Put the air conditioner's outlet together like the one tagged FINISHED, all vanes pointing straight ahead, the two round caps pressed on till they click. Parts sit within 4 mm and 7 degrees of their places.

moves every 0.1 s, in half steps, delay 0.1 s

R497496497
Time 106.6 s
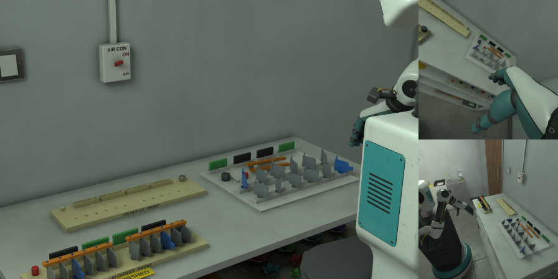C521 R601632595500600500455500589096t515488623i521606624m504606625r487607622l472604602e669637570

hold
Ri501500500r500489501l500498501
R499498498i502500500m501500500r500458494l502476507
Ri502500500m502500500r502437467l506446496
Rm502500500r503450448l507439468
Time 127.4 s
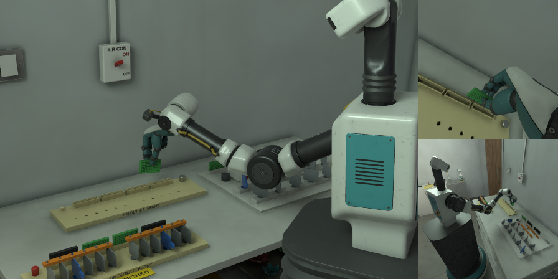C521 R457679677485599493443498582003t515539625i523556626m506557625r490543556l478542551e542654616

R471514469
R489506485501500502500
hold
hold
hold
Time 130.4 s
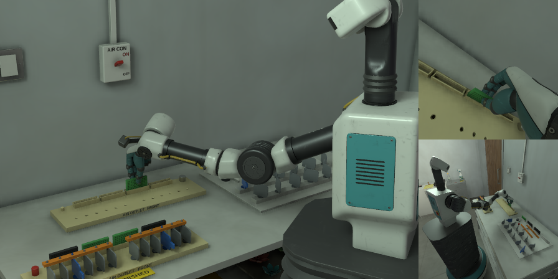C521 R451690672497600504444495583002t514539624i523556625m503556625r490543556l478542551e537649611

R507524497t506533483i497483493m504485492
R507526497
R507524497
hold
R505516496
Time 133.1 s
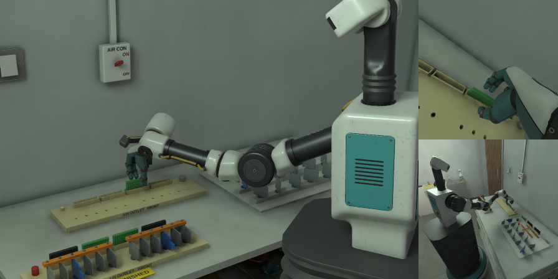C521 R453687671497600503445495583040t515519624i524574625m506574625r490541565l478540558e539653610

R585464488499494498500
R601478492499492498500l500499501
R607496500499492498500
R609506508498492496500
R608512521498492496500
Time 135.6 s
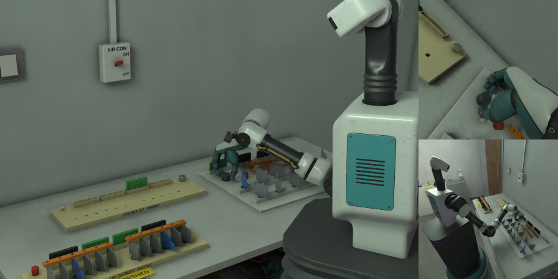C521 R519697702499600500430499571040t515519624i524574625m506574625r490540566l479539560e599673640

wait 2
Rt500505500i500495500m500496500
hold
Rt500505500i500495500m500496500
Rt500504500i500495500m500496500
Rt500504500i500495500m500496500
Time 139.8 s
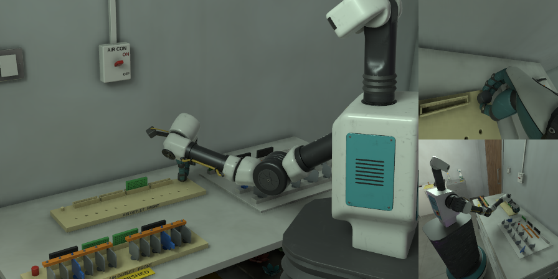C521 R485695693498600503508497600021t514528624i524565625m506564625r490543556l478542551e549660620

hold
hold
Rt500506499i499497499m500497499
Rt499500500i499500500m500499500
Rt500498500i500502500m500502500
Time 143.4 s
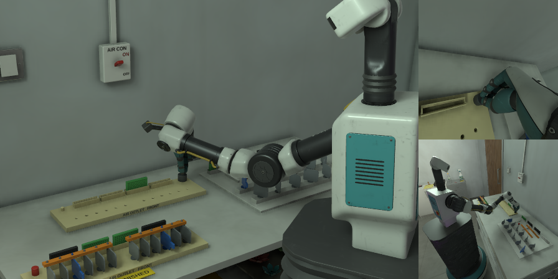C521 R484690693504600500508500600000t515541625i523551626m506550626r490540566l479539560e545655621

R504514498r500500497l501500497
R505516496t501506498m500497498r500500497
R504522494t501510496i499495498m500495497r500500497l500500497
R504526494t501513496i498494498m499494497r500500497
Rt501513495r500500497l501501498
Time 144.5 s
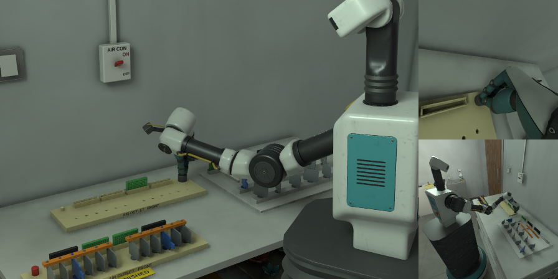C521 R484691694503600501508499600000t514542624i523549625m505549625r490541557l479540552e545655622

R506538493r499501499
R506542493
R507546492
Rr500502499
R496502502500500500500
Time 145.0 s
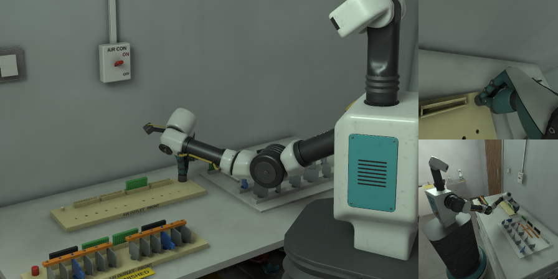C521 R484691694502600502508498600000t514543623i523549625m505549625r490542556l478541551e545655622

hold
hold
hold
hold
hold
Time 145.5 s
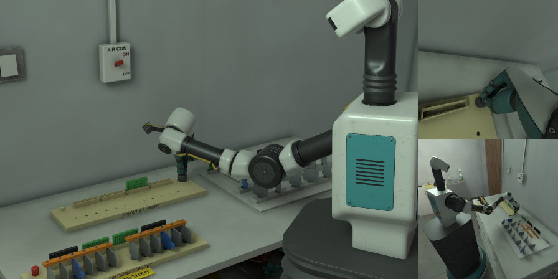C521 R484691694502600502508498600000t514543623i523549625m505549625r490543556l478541551e545655622

Rt502505498i500500499m500501499r500499501l500500501
Rt501491500i502511501m501513501r500499503l500499503
Rt501480501i501521501m501520501r500498508l501498507
Rt500480501i501518501m501518500r500498505l500499505
Rt500481501i500515500m500513500r500499503
Rt500491501i499506500m500505500r500500502l500500502
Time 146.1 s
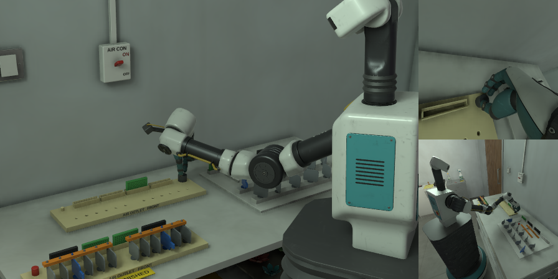C521 R484692694502600502508498600023t515528624i524566626m506567625r490541562l479540557e546655621

Rt500498501r500500502
R503496497t500501500r500500502
R502506499501500502500t500502500r500500502l501500501
R503518501500500504500
R504524500501500506500r500499501
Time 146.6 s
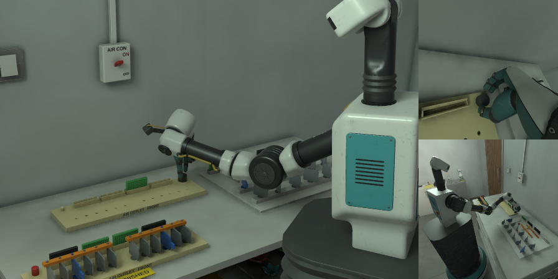C521 R484693694501600502508498600036t515521624i523572626m506572625r490541565l479539559e546657621

R504522500502500505500
R502512499502500504500
hold
hold
Rt500502500i500497500m500499500
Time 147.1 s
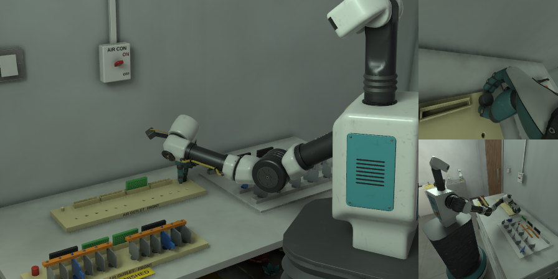C521 R484696695497600502508498600036t515521624i523572626m506572625r490540566l479539559e548658621

Rt500505500i500494500m500495500
Ri500493500
Rt500505500i500493500m500495500
Rt500506500i500493500m500495500
Rt500506500i500493500m500495500
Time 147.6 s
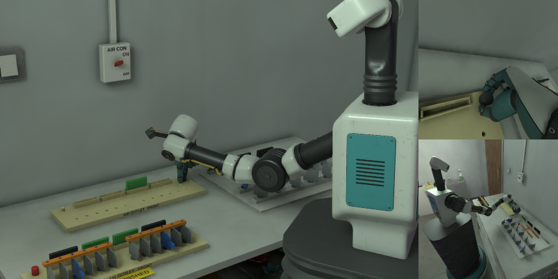C521 R484696695497600502508498600026t515524625i523564626m506566625r490540566l479539559e548658621

Rt500507500i500498499m500495500
Rt500504499i500496499m500499500
Rt500505499i500495499m500499499r500500499l500500499
R503508497r500501498l500500498
R502508499t500505499m500498499
R502506499r500501498
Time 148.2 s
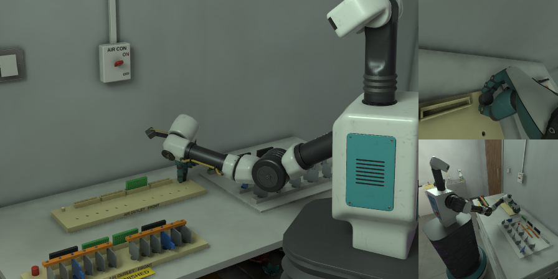C521 R484696695497600502508498600023t515525625i525561626m506564625r490540565l479540558e547658622

R503504497
R503502497
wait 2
Rt500504499i499498499m500499499l500500499
Rt500501500i500499500m500499500l500500499
Rt500499500i500501500m500501500l500500501
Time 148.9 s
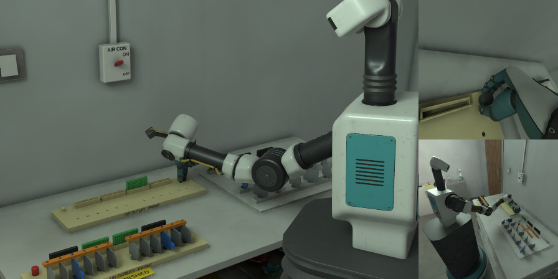C521 R484696695497600502508498600024t515524625i525562627m507564625r490541563l478540557e548658622

Rt500496500i500503500m500504500l500500501
Rt500494500i500507500m500506500
Rt500492500i499512499m500507500r500500502l500500501
Ri499509499
Rt500494500i499504499
R502498495t500495500r500499501l501500501
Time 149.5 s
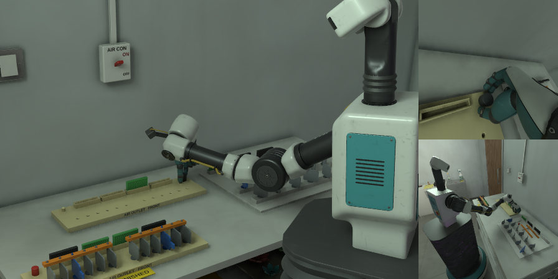C521 R484696696498600502508498600038t515519624i524573626m507572625r490541565l478539558e548658622

R502480495r500499501
R503456497
R510432507500498500500t500504500
R527426521498496501500t500506500
R554444542496490500500
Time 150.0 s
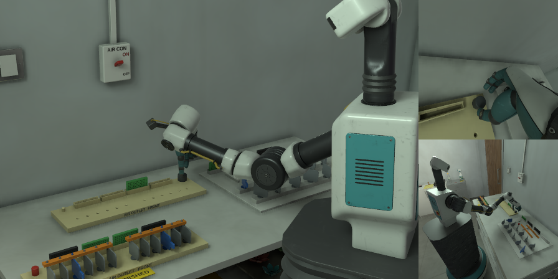C521 R486686697498600502507499600039t515518624i523573625m507572625r490540566l479539559e548657624

R575468560495484498500t500503500
R588490568496480500500
R587498566496480502500
R588502563498480501500
R587502562500478500500
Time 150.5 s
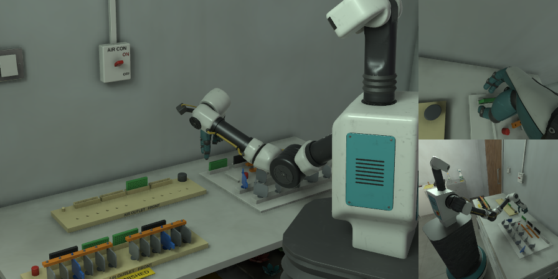C521 R507683714498600497491502600037t515521624i523573625m507572625r490540566l479539559e565661638

R592504562500478500500
R592504562500478500500
R592504562503476501500
R590504558503474501500
R592504557503472501500
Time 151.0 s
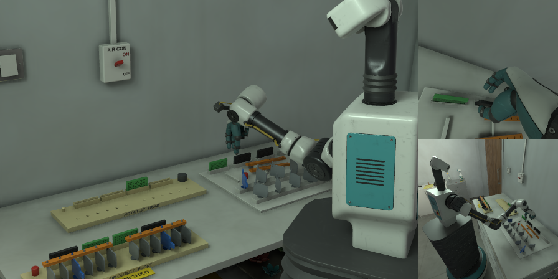C521 R528685730498600498472502596037t515521624i523573625m507572625r490540566l479539559e586661650

R589504556504470500500
R585504552506470499500
R578504546506472499500
R562502536504476500500
R545500526503480501500
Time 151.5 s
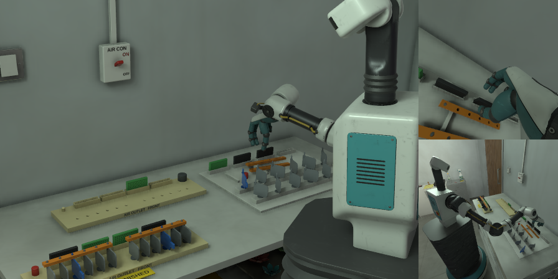C521 R550687745499600502446498584037t515521624i523573625m507572625r490540566l479539559e614649661

R525498511503488501500
R510496502
hold
hold
R500508496500502500500t500505500i500493500m500495500
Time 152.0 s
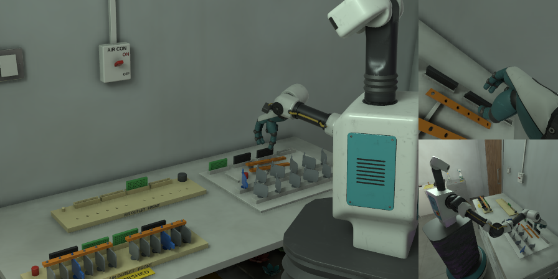C521 R553687747498600503442497581037t515521624i523573625m507572625r490540566l479539559e617647661

R500520496i500490500
R500524496t500505500i500495500m500495500
R500518496t500505500i500496500m500495500
Rt500504500m500496500
R503500497t500501500i500499500m500499500
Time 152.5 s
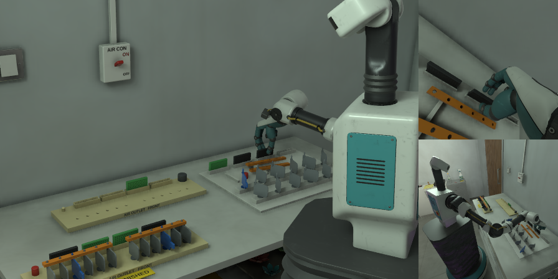C521 R553692747498600502442497582021t515528625i523564625m507564625r490540566l479539559e616650660

Rt500506498i500496499m500497499r500500499
Rt500501500i500499500m500499500r499500500
Rt500505499i500498499m500497499r500500499
Rt500502501i500496501m500496501r500500501
Rt500503500m500496500
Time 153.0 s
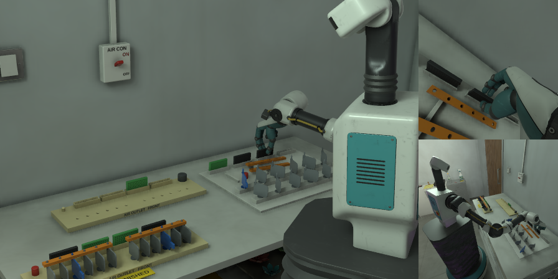C521 R553693747498600502442497582013t515533624i523560625m507561625r490540565l479539559e616650660

Rt500503500i500496500m500496500
Rt500504500i500493499m500495500
Rm500495500
Rt500499500i500498500m500495500
Rt500505498i499498499m500498499r500500499
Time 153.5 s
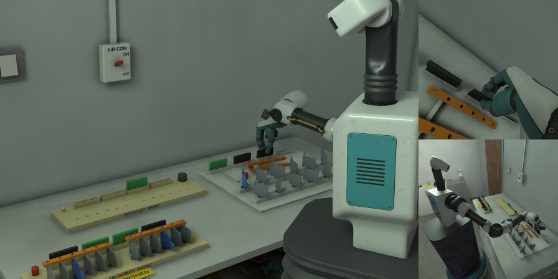C521 R553692747498600503442497582006t515534625i524555626m507555626r490540566l479539559e616650660

Rt501513496i499495498m499497498r500500497l500500498
Rt502520493i498492497m499494496
R501492497m499493496r500500497l501500497
R501476497i498490496m499491495r500500497
R500458496r500500497l501501498
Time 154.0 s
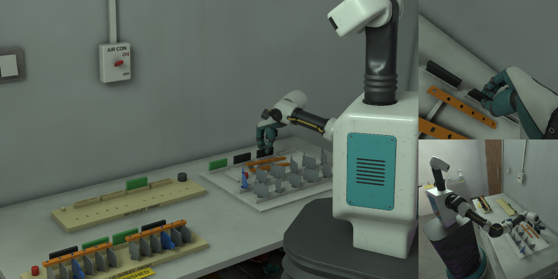C521 R553691747498600502442497582003t515537624i524555626m506555625r490540562l479540556e616649661

R494436492m500492496r500500497l500500498
R483422486
R459424472499502498500r500501497l500500498
R435438457500504496500
R415460444500504496500
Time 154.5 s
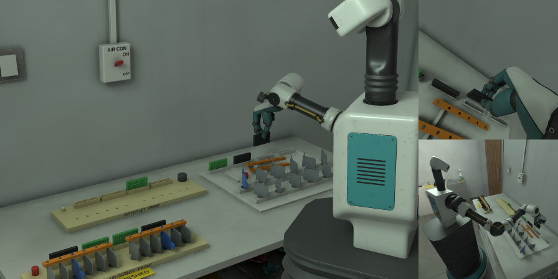C521 R546675742500600502443498582003t515537624i524554625m507555625r490540558l479540553e612647662

R407478441500504496500r499501498l500501498
R406492437500502496500
R406498437500502496500
R408498436502502495500r500502499l500501499
R408498436502500495500
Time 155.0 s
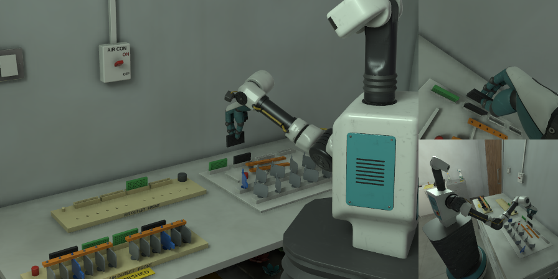C521 R522673726504600503446500584003t515537624i524554625m507555625r490542556l478541551e585657653

R409498434502500495500
R409498434502500495500
R410498433503498497500
R410498431503498497500
R412498432505498496500
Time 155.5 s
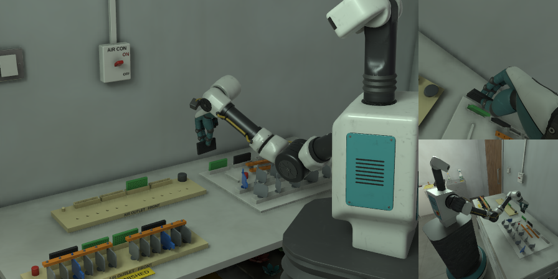C521 R498674709508600505445500583003t515537624i524554625m507555625r490543556l478542551e561659638

R411498428505498496500
R414500427505498496500
R417500428505498498500
R422502430507498497500
R431506435507498497500
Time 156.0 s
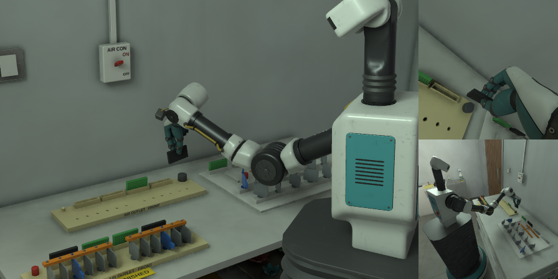C521 R476674691512599510443499582003t516537624i524554625m507555625r490543556l478542551e545654622

R448510447
R463512462502498499500
R482508480
hold
hold
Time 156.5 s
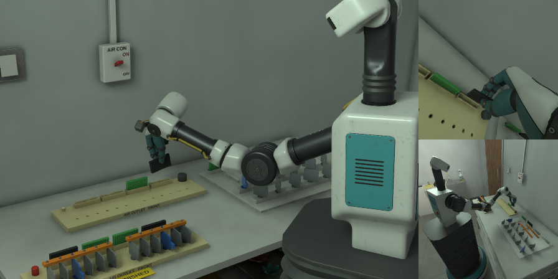C521 R467677683513598512442498582003t516537624i524554625m507555625r490543556l478542551e540651616

hold
hold
R501512497503502501500
R502528499503504503500
R502536499501502502500
R502530499
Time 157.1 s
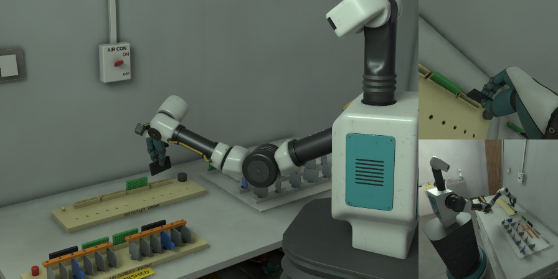C521 R467682684512598513444496583003t516537624i524554625m507555625r490543556l478542551e541654616

R501524497
R502518495
R498510495499500503500
R496508495497500508500
R502506499489500518500
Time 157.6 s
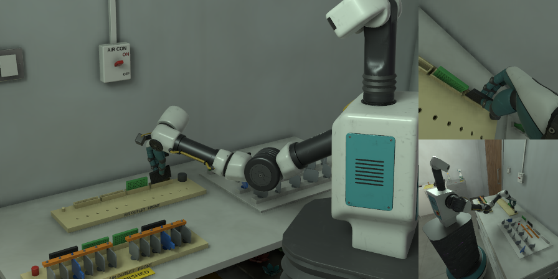C521 R467687683511599512444496583003t516537624i524554625m507555625r490543556l478542551e542655615

R511504504483500525500
R513502505487500519500
R510500502
R504502498498500501500
hold
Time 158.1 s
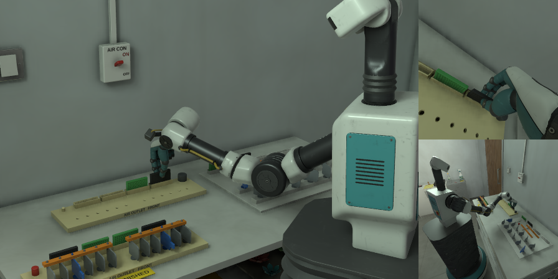C521 R468689684497600503444496583003t516537624i524554625m507555625r490543556l478542551e547660618

R501502497
hold
hold
R501506497t503522492i497488495m499491496
R503512497t505531485i496483492m498486493
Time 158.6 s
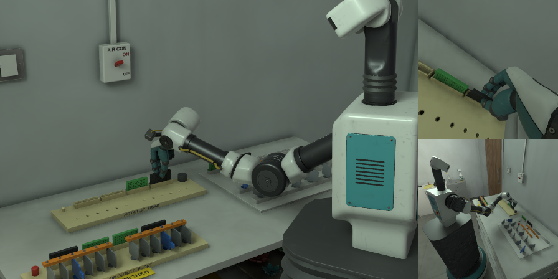C521 R468689684497600502444497583003t516537624i524554625m507555625r490543556l478542551e547659618

R503518497t505533484m498485492
R503520497i493482492
R502522495t504534483
R504524494
R505524496
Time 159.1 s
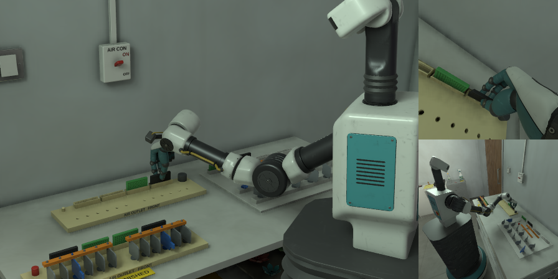C521 R468691684497600503444496583002t515537624i525553625m502554625r490543556l478542551e548660618

R505522496i494482491m503484491
R505516496t505533483i495484492
R503510497
R503508497
R502506495
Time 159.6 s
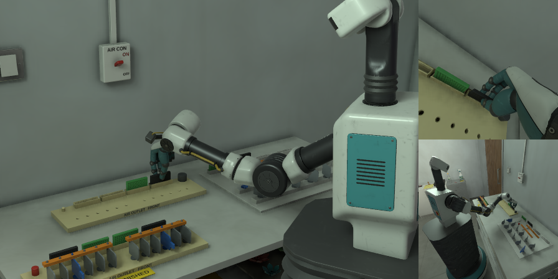C521 R468691684497600503444496583002t515537624i527553625m503554625r490543556l478542551e548660618

hold
R502506495
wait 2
Rt502518494i495492497m502492496
Rt500499500i500499500m500499500
Rt500498500i501502500m499502500
Rt500496500i502504500m498504500
Rt500495500i501510500m500507500r500499502l500499501
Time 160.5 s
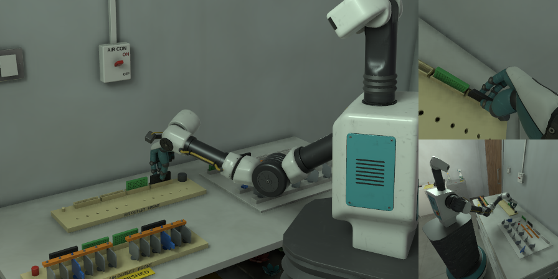C521 R468692684497600502444497583006t515534624i528555625m502556625r490543556l478542551e548660618

Ri499510500m502507500r500497503l501497503
Rt500498500i497505500m502504500r500498506l500499504
Ri497500500m502501500r500499504l500499503
R502484499i497499500m502500500l501499505
R502462499i498499500m502500500r500500502l501499504
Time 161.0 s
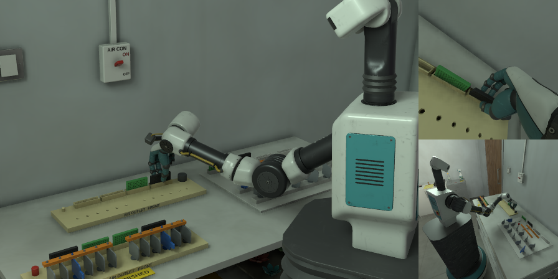C521 R468692684498600502444497583018t515530624i526563625m504563625r490540561l478540555e548660618

R510440508r500500502l501500504
R527426525498502501500i499500500r500500502l500500502
R549432546496504502500r500500502
R568452564496506502500r500500502
R581476573r500500502
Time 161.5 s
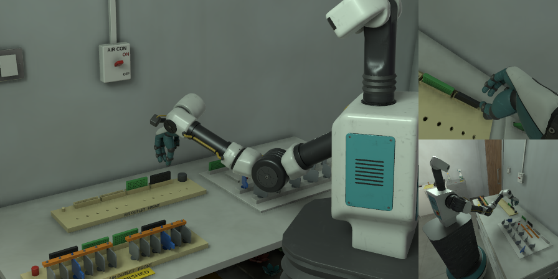C521 R475678691497600501446498584018t516530624i524563625m506563625r490540564l478539559e551658626

R587490575498504501500
R589500572498504501500
R593506570
R592508568
R593508565
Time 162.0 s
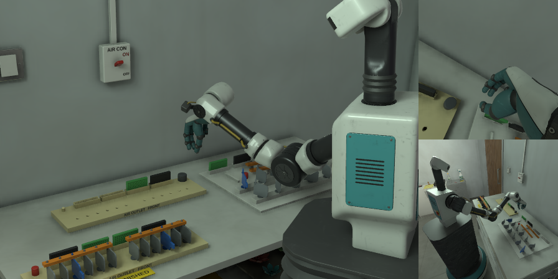C521 R498678711496600499449499586018t516530624i524563625m506563625r490540566l478539560e568661641

R598510561503498501500
R601510558503496501500
R598512552504494498500
R593514546504492498500
R577518535503492497500
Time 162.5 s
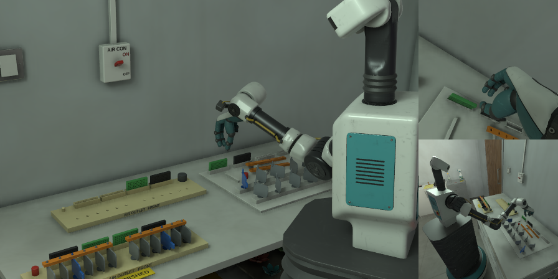C521 R520681726496600501446497584018t515530624i524563625m506563625r490540566l478539560e589660651

R559522524503494497500
R534518511
R516508502502498499500
hold
hold
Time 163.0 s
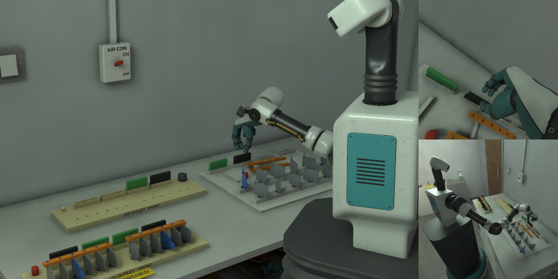C521 R533686732498600503442497582018t515530624i524563625m506563625r490540566l478539560e604658655

hold
R500510500
R498524501
R497528499498500501500
R498522496
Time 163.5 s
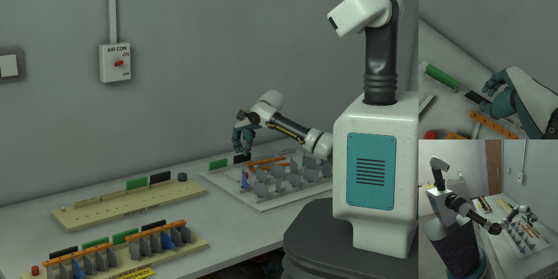C521 R533691732498600502442497582018t515530624i524563625m506563625r490540566l478539560e603659654

R501510497
hold
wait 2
Rt500504500i500495500m500495500
hold
Rt499504500i500495500m500495500
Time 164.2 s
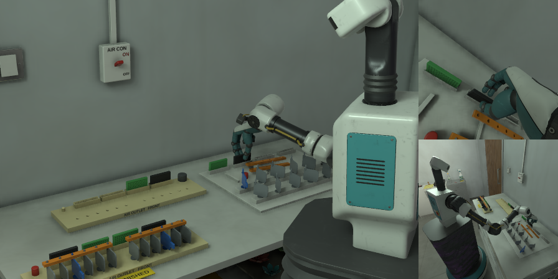C521 R533692732498600502442497582013t516532624i524561626m506560625r490540566l478539560e603660654

Rt499504500i500494500m500495500
Rt500504500i500495500m500495500
Rt500502500i500494500m500495500
Rt501504499i499498499m500498499
Rt501512496i498495497m500496497r500500498l500501498
